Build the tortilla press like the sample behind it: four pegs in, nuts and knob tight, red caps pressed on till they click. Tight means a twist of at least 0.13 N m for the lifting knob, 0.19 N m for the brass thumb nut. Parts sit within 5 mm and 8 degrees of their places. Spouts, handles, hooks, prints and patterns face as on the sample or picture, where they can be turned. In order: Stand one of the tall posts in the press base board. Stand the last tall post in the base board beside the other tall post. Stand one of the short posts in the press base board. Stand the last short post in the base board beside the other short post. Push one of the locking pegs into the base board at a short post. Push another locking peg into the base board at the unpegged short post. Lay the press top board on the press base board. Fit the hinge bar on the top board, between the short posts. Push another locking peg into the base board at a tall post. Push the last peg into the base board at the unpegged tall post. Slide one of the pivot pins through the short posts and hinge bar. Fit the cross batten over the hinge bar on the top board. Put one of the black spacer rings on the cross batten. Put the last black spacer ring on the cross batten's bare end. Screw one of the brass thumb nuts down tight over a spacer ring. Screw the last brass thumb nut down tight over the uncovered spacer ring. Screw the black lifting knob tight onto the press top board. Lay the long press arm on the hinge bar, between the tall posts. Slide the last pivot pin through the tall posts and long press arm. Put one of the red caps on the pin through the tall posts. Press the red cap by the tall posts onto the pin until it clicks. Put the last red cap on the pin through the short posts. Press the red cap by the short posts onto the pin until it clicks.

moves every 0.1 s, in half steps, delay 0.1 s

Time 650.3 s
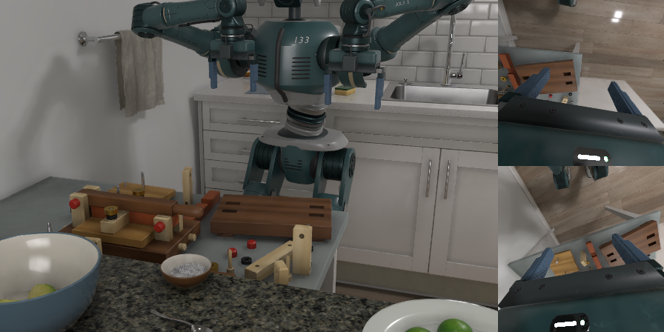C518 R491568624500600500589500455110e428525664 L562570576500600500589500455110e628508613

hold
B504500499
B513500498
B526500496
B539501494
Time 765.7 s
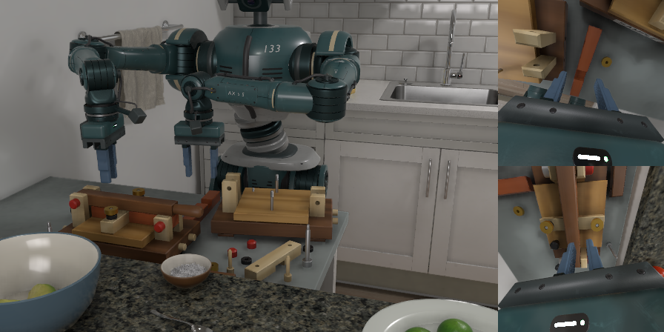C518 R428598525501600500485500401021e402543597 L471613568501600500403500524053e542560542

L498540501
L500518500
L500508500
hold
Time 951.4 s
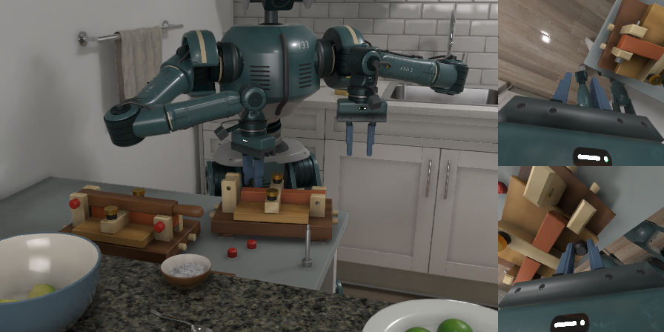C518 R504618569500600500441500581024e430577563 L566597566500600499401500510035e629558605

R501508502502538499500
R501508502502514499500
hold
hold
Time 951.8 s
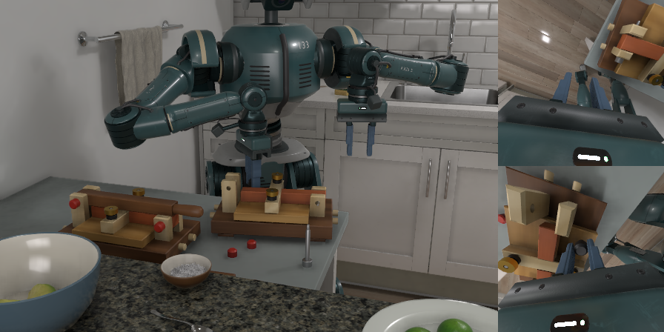C518 R504618570500600500463500593024e430579563 L567597566500600499401500510035e629558605

R501504502500498500510
R500502500500494500509
R499500498502464499500
R499498498502432499500
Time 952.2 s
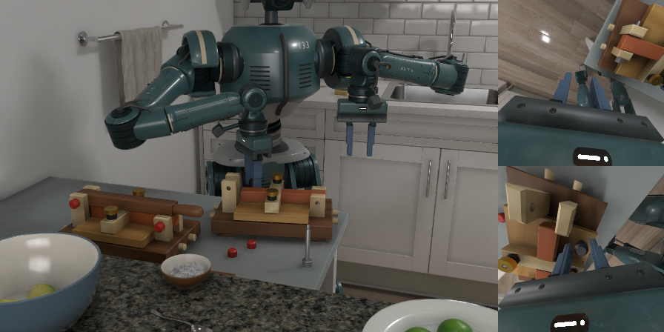C518 R504618570500600500459500591033e430579563 L567598566500600499401500510035e629558605

R499500498500406500500
R499500498500392500500
R499500498500386500500e498478494
R499500498499386498500
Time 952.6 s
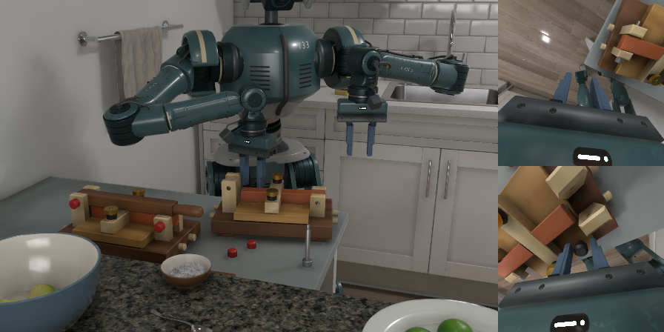C518 R503618569500600500410500544033e429577562 L567597566500600499401500510035e629558605

R500500500499386498500
R500500500500386500500
R500500500500386500500
R500500500500386500500
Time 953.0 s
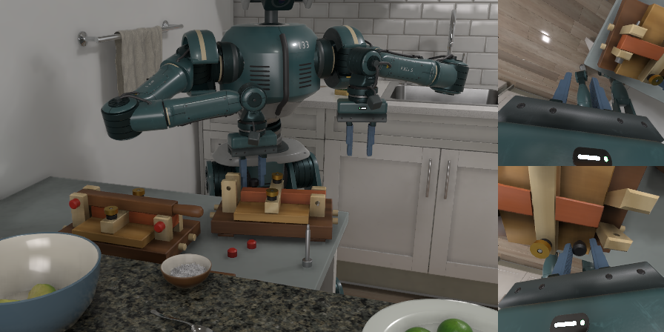C518 R503618569500600500411500454033e429573561 L567597566500600499401500510035e629558605

R500500500500386500500
R500500500500386500500
R500500500502386499500
R500500500500386497500e496482498
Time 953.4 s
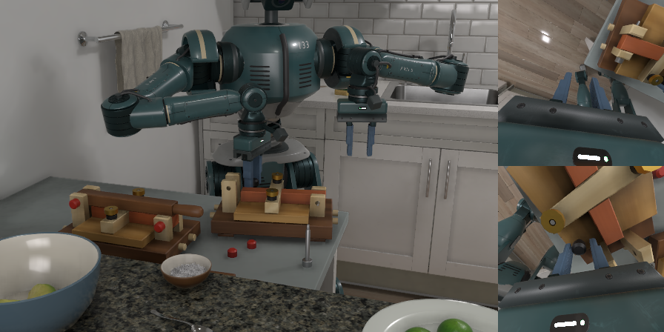C518 R503618569500600500464500407033e429571561 L567597566500600499401500510035e629558605

R500500500499386498500
R500500500500386500500
R500500500500386500500
R500500500500386500500
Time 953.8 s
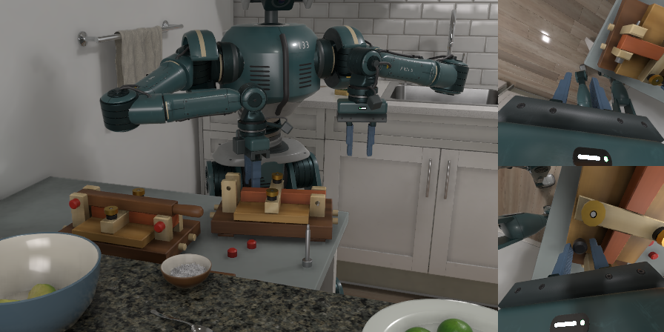C518 R503618569500600500544500410033e428568560 L567597566500600499401500510035e629558605

R500500500500386500500
R500500500500386500500
R500500500500386500500
R500500500500386500500
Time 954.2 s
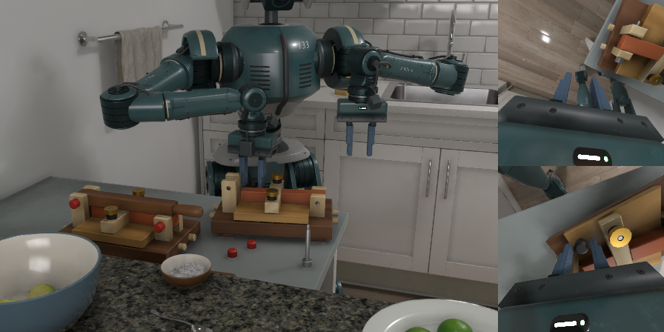C518 R503618569500600500596500472033e429567560 L567597566500600499401500510035e629558605

R500500500502386499500e499486498
R500500500502386499500
R500500500499386498500
R500500500499386498500
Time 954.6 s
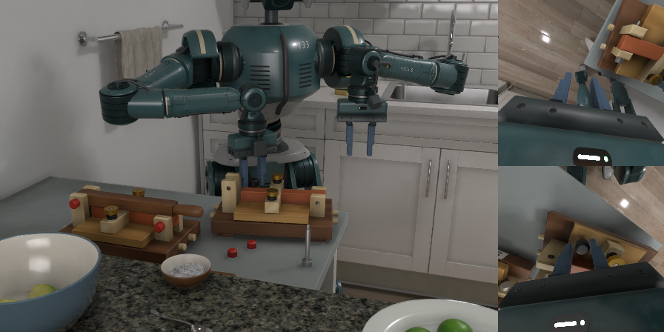C518 R503618569500600500580500560033e428564560 L567597566500600499401500510035e629558605

R500500500500386500500
R500500500500388500500
R500500500500408500500
R500500500500434500500
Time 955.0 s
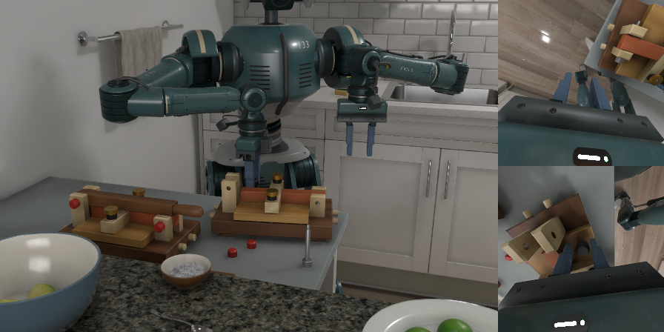C518 R503618569500600500516500599033e428563559 L567597566500600499401500510035e629558605

R500500500500464500500
hold
hold
hold
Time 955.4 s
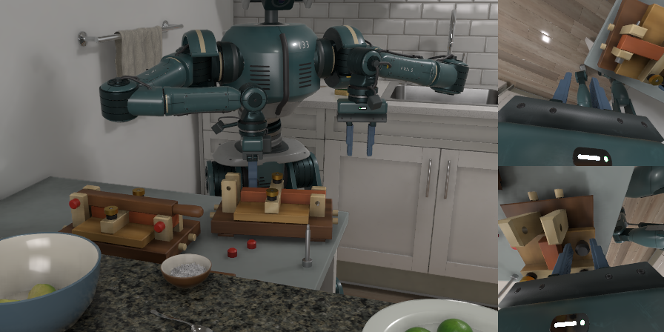C518 R503618569500600500500500600033e428562559 L567597566500600499401500510035e629558605

R500500500500500500488
hold
R500500500500502500500
R500500500500508500500
R500500500500534500495e500498500
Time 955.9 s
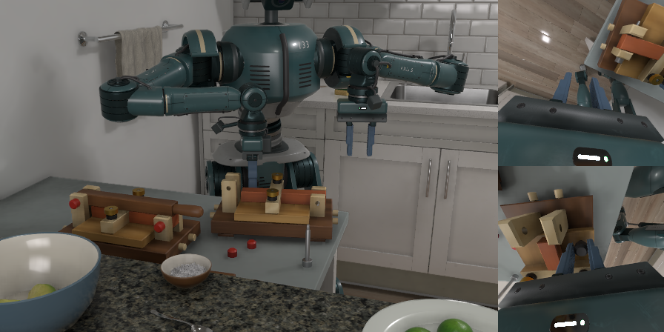C518 R503618569500600500501500600024e428562559 L567597566500600499401500510035e629558605

R500502500500566500500
R502502499500592500500
R500502497500606500500
R500504497498614501500
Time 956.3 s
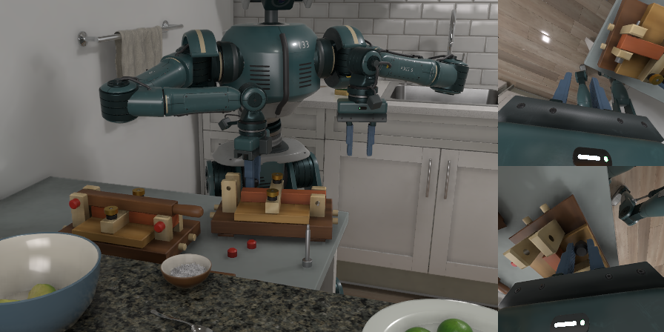C518 R503618569500600500549500587024e428563559 L567597566500600499401500510035e629558605

R500504497501616502500e503506500
R499504498501614502500
R499504498501614502500
R499504498501614502500
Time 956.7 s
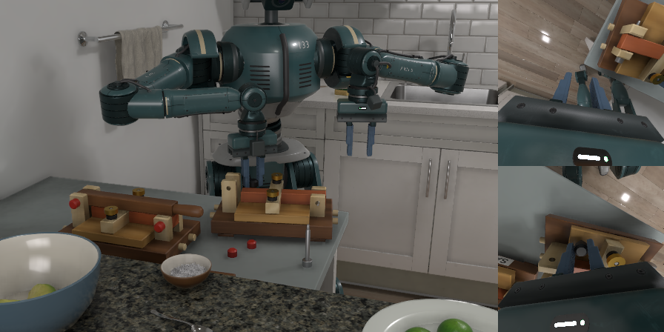C518 R503618569501600500597499523024e428564560 L567597566500600499401500510035e629558605

R499504498501614502500
R500506500501614502500
R498506501501616502500
R498506501501616502500e498510501
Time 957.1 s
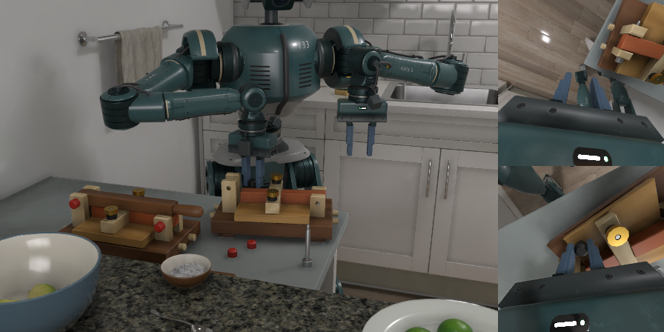C518 R504618569501600499583499444024e428567560 L567597566500600499401500510035e629558605

R497506502501614502500
R497506502503614500500
R497506502503614500500
R497506502503614500500
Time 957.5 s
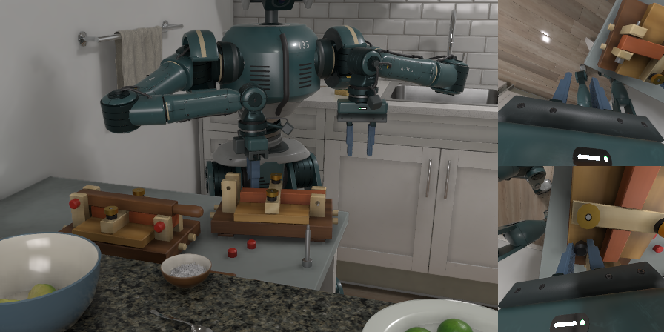C518 R504618569501600499514499401024e429569561 L567597566500600499401500510035e629558605

R497506502503614500500
R498506504503614500500e500510503
R498508504503614500500
R499508506503614500500
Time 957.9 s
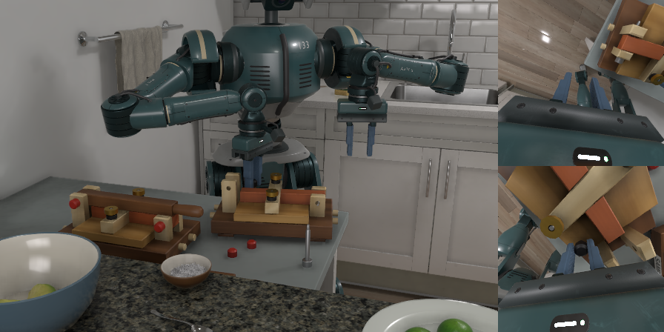C518 R503618568500600499436499423024e429572561 L567597566500600499401500510035e629558605

R499508506503614500500
R499508506502614499500
R501508504502614499500
R501508504502614499500
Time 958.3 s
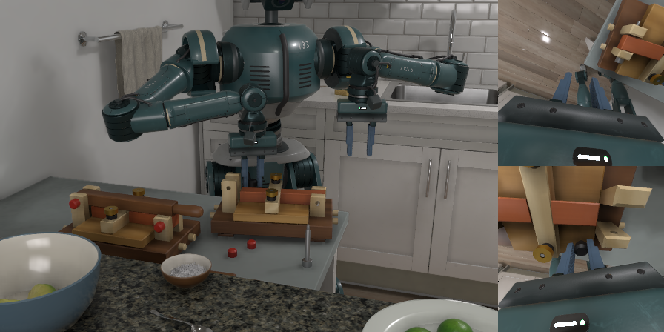C518 R503618569500600499400500495024e429574562 L567597566500600499401500510035e629558605

R501508504502614499500
R502508503502614499500e499514506
R502508503502610499500e499512506
R502508503502592499500
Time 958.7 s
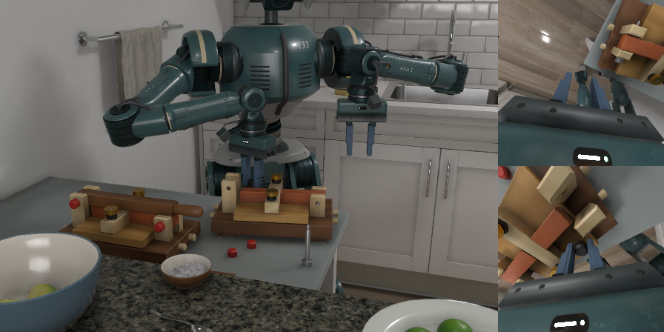C518 R503618569499600500428500570024e430578563 L566597566500600499401500510035e629558605

R503508500500566497500
R503508500500536497500
hold
hold
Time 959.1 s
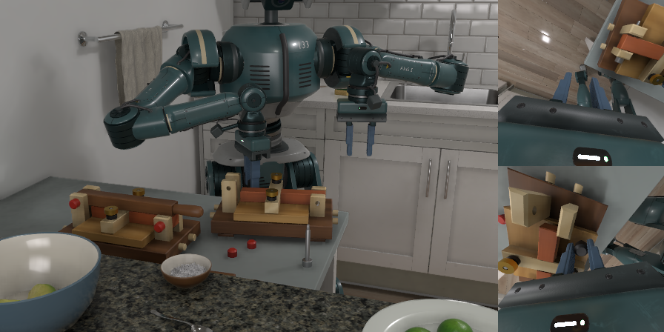C518 R503618569500600500462500593024e430579564 L566597566500600499401500510035e629558605

hold
R503506500500500500510
R500502500500494500509
R500498500500464497500
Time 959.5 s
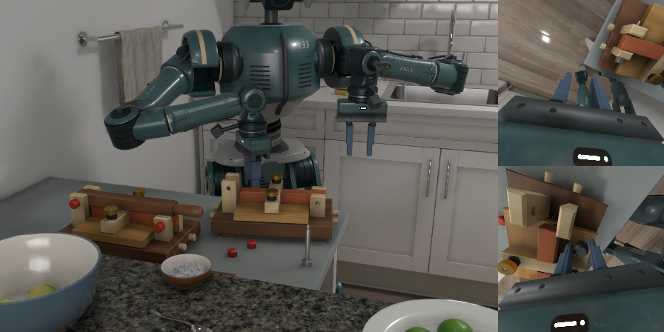C518 R503619569499600500461499592033e430580563 L567598566500600499401500510035e629558605

R500496500500432497500
R502500499499406498500
R502500499500392500500
R501500502500386500500
